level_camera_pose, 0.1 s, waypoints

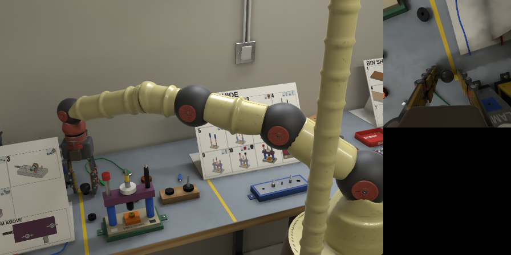R -380 736 1061, 0 100 0, -100 0 -5, 50. Base. Camera 765, -1 44 90, 100 3 0
R405684515500600500400500495050 B500500500

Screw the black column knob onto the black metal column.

R405684515500600500400500495023
